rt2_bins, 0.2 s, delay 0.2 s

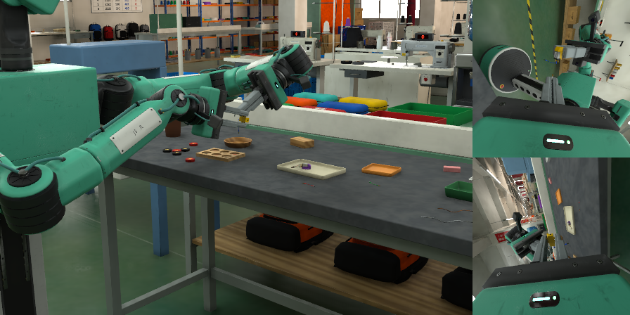R 468 333 203, 16 95 -27, -4 -26 -96, 16. L 421 393 211, -15 -84 -52, -16 -50 85, 1. Camera 1403 -720 458, -65 72 -24, 74 67 -1

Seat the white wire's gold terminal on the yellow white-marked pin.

0 128 128 128 128 128 128 254 129 125 126 128 128 128 255
